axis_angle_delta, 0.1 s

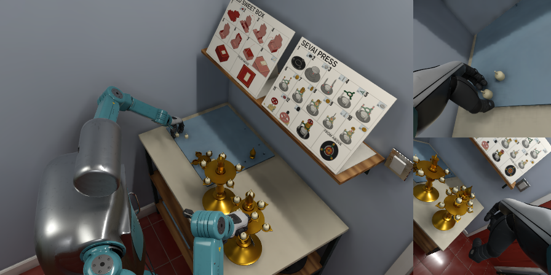R 428 -203 418, 0 0 -100, 90 44 0, 31, tips 16 15 107, 16 78 107, 6 43 74. L 387 663 28, 0 0 -100, -71 -70 0, 38, tips 15 -21 125, 24 -73 125, 6 -73 126. Base. Camera 239 -687 1347, 16 69 -71, 97 -23 -1

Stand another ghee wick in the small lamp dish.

right gripper: 3.0; thumb: 0.0 0.0 0.0; index: 0.0 0.0 0.0; middle: 0.0 0.0 0.0
left position: 0.1 0.1 0.0; gripper: 3.8; thumb: 0.0 0.0 0.0; index: 0.0 0.0 0.0; middle: 0.0 0.0 0.0
base: 0.0 0.0 0.0
